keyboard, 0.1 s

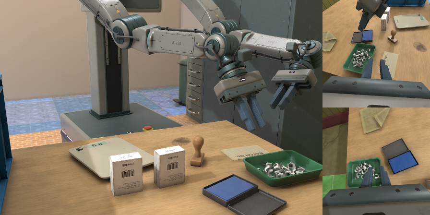R 223 250 740, 34 81 -47, -91 17 -37, 18. L 328 243 895, -60 60 -54, -56 17 81, 18. Camera 390, 0 27 96, 100 0 0

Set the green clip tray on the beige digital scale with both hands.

R> f8 L> f8
